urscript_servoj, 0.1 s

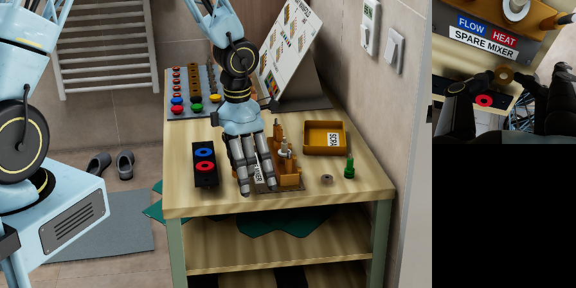R joints 1 33 -17 125 22 25 88, 567 -139 47, 0 0 -100, -55 -83 0, 37, tips 0 -32 175, 30 108 170, 0 29 177, -30 94 176. Torso joints 485. Camera -374 -780 724, 70 53 -47, 58 -82 -6
servoj([0.0130, 0.5706, -0.3005, 2.1742, 0.3869, 0.4421, 1.5377])
rq_move(192)
set_thumb([0.000, -0.032, 0.175])
set_index([0.030, 0.108, 0.170])
set_middle([0.000, 0.029, 0.177])
set_ring([-0.030, 0.094, 0.176])
set_torso([0.485])

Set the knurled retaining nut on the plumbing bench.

servoj([0.0034, 0.6002, -0.3008, 2.1955, 0.4487, 0.3988, 1.6093])
rq_move(217)
set_thumb([0.000, -0.017, 0.172])
set_middle([0.000, 0.007, 0.171])
set_ring([-0.030, 0.094, 0.177])
